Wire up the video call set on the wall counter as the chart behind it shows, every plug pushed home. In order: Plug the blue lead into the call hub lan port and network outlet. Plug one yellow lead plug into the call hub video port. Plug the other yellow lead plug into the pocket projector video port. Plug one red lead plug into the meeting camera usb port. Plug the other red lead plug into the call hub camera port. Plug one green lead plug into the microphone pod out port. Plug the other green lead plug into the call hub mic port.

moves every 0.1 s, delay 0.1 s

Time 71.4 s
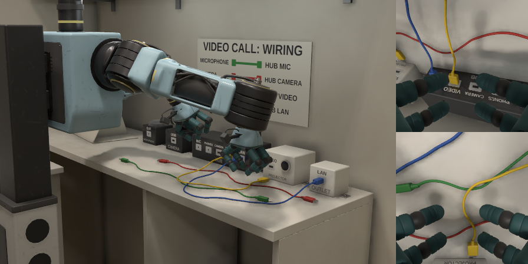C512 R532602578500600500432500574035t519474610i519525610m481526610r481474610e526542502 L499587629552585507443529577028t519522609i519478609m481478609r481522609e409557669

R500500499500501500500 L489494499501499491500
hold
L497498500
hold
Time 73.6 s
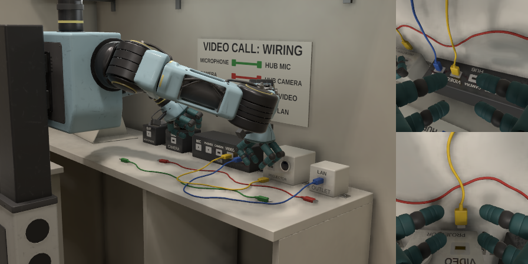C512 R542602596500600500430500572034t519475610i519525610m481525610r481475610e529547520 L496585629561579509445534576028t519522609i519478609m481478609r481522609e404557671

R496519496500499500500t500506497i500491496m500491496r500509496
R496522496t500502499i500497499m500497499r500503499
R497521497t500499501i500501501m500501501r500499501
R497518499
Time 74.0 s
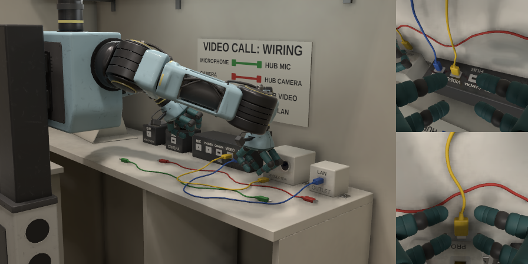C512 R542608594500600500430500571027t519478608i519521608m481521608r481479608e528548519 L496585629561579509445534576028t519522609i519478609m481478609r481522609e404557671

R495512502i500503501m500503501r500497501
R492506506
R490502508
R491500509
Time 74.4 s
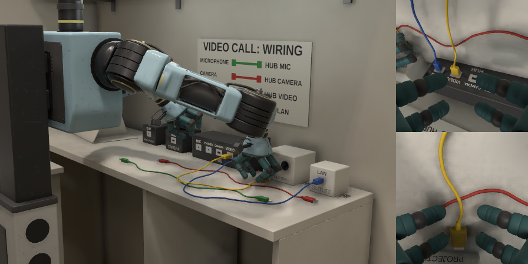C512 R540612596500600500430500571031t519476609i519523609m481524609r481476609e528549520 L496585629561579509445534576028t519522609i519478609m481478609r481522609e404557671

R497501508
R503503506
R505507503
R504509501
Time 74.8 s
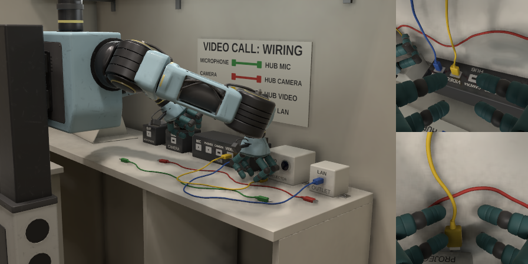C512 R540613598500600500430500571031t519476609i519524609m481524609r481477608e528550522 L496585629561579509445534576028t519522609i519478609m481478609r481522609e404557671

R501508500
hold
R499503500
Rt500505500i500495500m500495500r500505500
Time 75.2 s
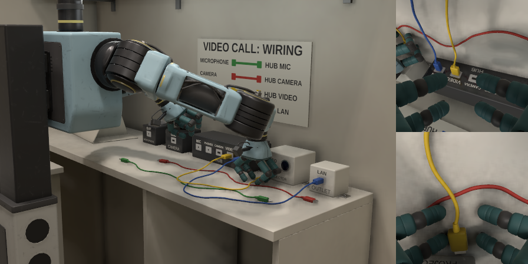C512 R541615598500600500430500571031t519476609i519524609m481524609r481476609e527551523 L496585629561579509445534576028t519522609i519478609m481478609r481522609e404557671

hold
Rt500505500i500495500m500495500r500505500
Rt500505500i500495500m500495500r500505500
Rt500505500i500495500m500495500r500505500
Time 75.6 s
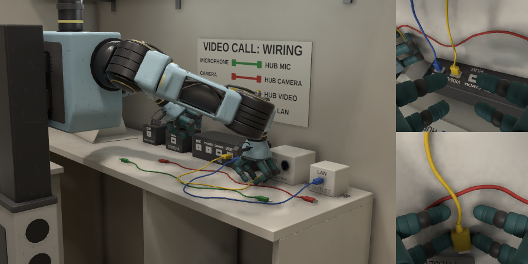C512 R541615598500600500430500571017t519484609i519517609m481518609r481482609e527551523 L496585629561579509445534576028t519522609i519478609m481478609r481522609e404557671

Rt500505500i500495500m500498500r500502500
Rt500505500i500495500m500501500r500499500
Rt500505500i500495500
Rt500505500i500495500
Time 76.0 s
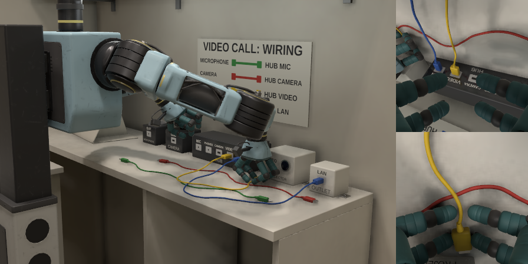C512 R540615598500600500430500571007t519489609i519512609m481518609r481482609e527551523 L496585629561579509445534576028t519522609i519478609m481478609r481522609e404557671

Rt500505500i500495500
Rt500505500i500495500
Rt500505500i500495500
Rt500501500i500499500
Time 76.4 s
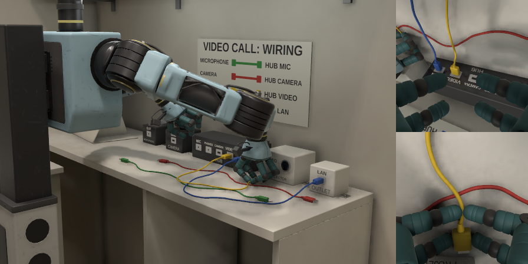C512 R541614598500600500430500571000t519493610i519509610m481518609r481482609e527551523 L496585629561579509445534576028t519522609i519478609m481478609r481522609e404557671

Rt500506495i500491493m500490495r500510495
R499501500t500511489i500483484m500482487r500518487
Rt500514485i500479478m500478481r500522481
Rt500513487i500480480m500480482r500520482
